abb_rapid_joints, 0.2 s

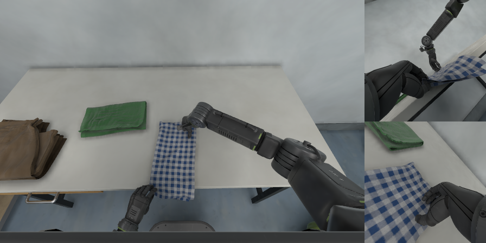R joints 45 21 -70 82 36 -63 43, 519 -22 819, -22 2 -98, 93 31 -20, 35, tips 12 15 104, 18 63 105, 4 63 105, -11 64 102, -24 66 92. L joints 2 49 -89 107 -98 -68 128, 266 106 811, 69 -33 -64, -61 21 -77, 0, tips 14 -38 101, 18 -50 105, 3 -50 105, -11 -45 102, -23 -47 92. Torso joints 794. Base. Head 0 54. Camera 125 1 1454, 58 0 -81, 0 -100 0
T_ROB_R: MoveAbsJ [45.5,20.7,-70.2,82.2,35.8,-63.0,43.2], vmax, fine, tool0;
T_ROB_R: g_MoveTo 35.2;
T_ROB_R: Set_thumb [12.2,15.1,104.4];
T_ROB_R: Set_index [17.9,63.1,105.4];
T_ROB_R: Set_middle [4.0,62.8,105.2];
T_ROB_R: Set_ring [-10.7,63.7,102.4];
T_ROB_R: Set_little [-23.6,66.0,91.8];
T_ROB_L: MoveAbsJ [2.3,49.4,-89.5,106.5,-98.4,-67.6,127.9], vmax, fine, tool0;
T_ROB_L: g_MoveTo 0.0;
T_ROB_L: Set_thumb [14.3,-37.6,101.4];
T_ROB_L: Set_index [17.9,-49.5,105.0];
T_ROB_L: Set_middle [3.2,-49.8,104.7];
T_ROB_L: Set_ring [-10.8,-45.4,102.3];
T_ROB_L: Set_little [-22.7,-46.9,92.1];
Set_torso [793.5];
Set_base [0.0,0.0,0.0];
Set_head [0.0,54.3];

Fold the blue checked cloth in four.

T_ROB_R: MoveAbsJ [45.9,20.1,-70.0,80.5,36.4,-62.5,42.3], vmax, fine, tool0;
T_ROB_R: g_MoveTo 36.3;
T_ROB_R: Set_thumb [12.4,15.9,104.5];
T_ROB_R: Set_index [17.9,63.3,105.4];
T_ROB_R: Set_middle [3.4,65.5,106.0];
T_ROB_R: Set_little [-23.6,66.2,91.7];
T_ROB_L: MoveAbsJ [2.8,50.1,-89.1,107.8,-97.7,-66.9,127.3], vmax, fine, tool0;
T_ROB_L: Set_thumb [14.6,-48.8,96.2];
T_ROB_L: Set_index [17.1,-38.7,101.0];
T_ROB_L: Set_middle [3.6,-45.9,103.3];
T_ROB_L: Set_ring [-10.8,-45.8,102.3];
T_ROB_L: Set_little [-22.6,-46.9,92.2];
Set_base [0.0,-0.1,0.0];
